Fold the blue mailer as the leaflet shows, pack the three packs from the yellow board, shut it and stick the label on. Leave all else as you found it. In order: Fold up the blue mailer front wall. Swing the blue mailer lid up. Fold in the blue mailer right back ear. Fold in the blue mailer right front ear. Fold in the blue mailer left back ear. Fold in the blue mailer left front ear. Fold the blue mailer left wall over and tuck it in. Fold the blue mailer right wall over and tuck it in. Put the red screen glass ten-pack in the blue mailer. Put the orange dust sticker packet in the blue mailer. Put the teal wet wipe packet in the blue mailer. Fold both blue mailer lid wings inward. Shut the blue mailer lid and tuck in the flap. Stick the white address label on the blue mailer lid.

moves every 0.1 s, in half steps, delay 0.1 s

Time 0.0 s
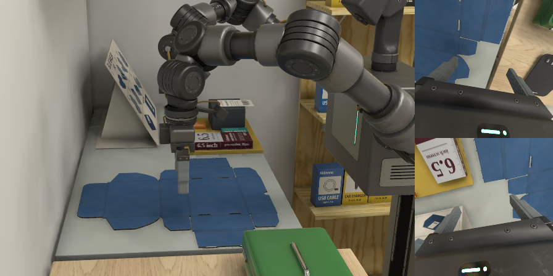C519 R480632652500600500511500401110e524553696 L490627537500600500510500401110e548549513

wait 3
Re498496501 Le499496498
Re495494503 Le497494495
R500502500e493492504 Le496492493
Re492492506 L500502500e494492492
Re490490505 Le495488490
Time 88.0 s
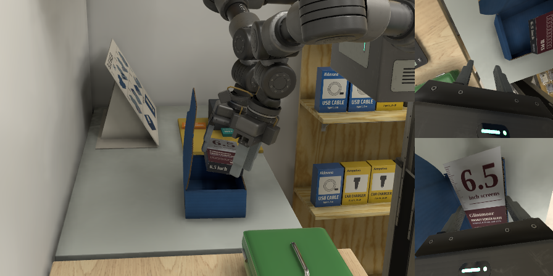C519 R511637594473596498596527506087e515540643 L521623540472596505549510586046e551530483

R474562461501500488500
R481578487500500490500
R486576499500500490500
R488564503500500490500e502562504
R490550502500500492510e502550504
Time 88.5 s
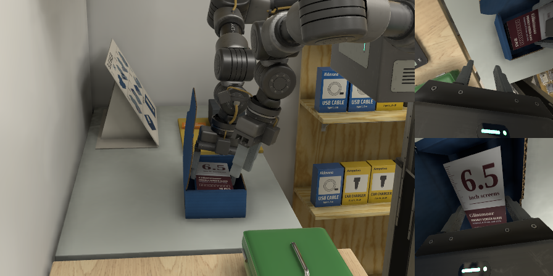C519 R506652587483598500598517506087e516554639 L521623540472596505549510586046e551530483

R496528500500500494508e500532508
Re500510504
hold
hold
hold
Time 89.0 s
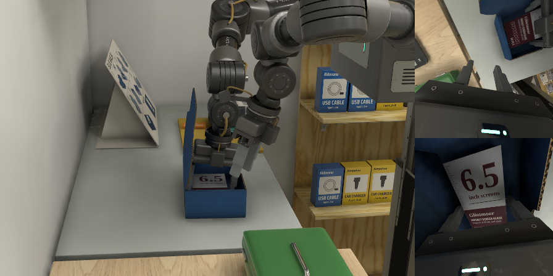C519 R505657587486599499599514506095e517558640 L521623540472596505549510586046e551530483

hold
hold
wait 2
R500500504
hold
hold
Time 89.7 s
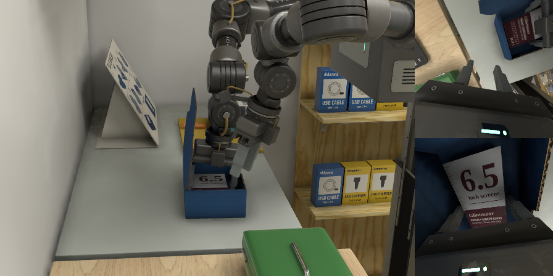C519 R505657587486599499599514506095e516558640 L521623540472596505549510586046e551530483

hold
R500460500498500504500
R502420504498500510477
R507392518499496516500
R516402539499490516500
R521430571498478508500e473438573
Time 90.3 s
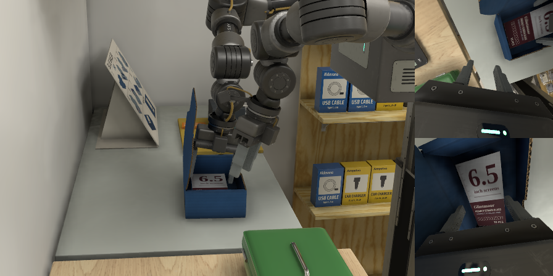C519 R506643589479598498598521507075e514546645 L521623540472596505549510586046e551530483

R521464601498468498500e467460608
R521486621499460488500e466476636
R522492627499458486500e474482641
R522492627499458486500
R522492625499458486500
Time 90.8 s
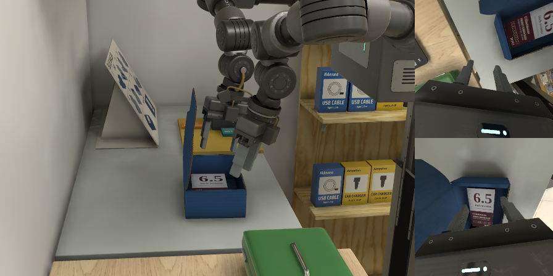C519 R511635613484598491592518534072e507539674 L521623540472596505549510586046e551530483

R518492623499458486500
R510494626499456486500
R500498626499456486500e526492643
R490498627499456484500
R480500625501458486500
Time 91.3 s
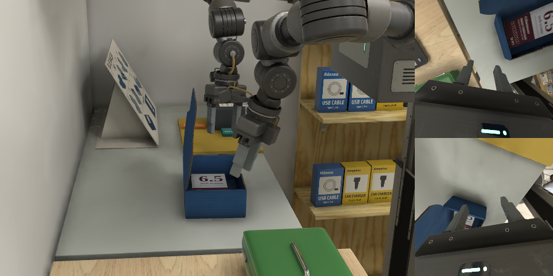C519 R514633642498599487577510563072e512537709 L521623540472596505549510586046e551530483

R471500621499458486500
R467502620499458486500
R465502620499456486500
R463502622499456488500e532486555
R461502622499456488500e524484535
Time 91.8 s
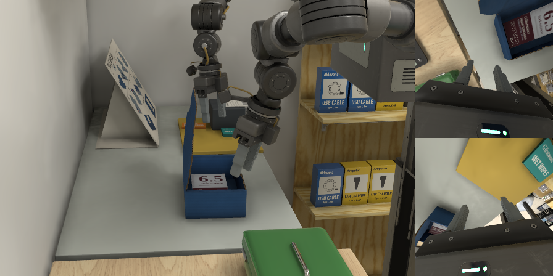C519 R507634671514598488551503586072e521537729 L521623540472596505549510586046e551530483

R461502622499458488500
R463502620499458486500
R463502620499458488500e504502506
R463502620501456488500e496506494
R463502622501456488500
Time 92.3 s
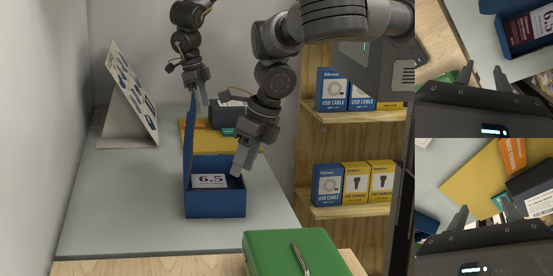C519 R498634699527596494519501598072e524535733 L521623540472596505549510586046e551530483

R465502614501458488500
R475500577500472492500
R490500535
hold
hold
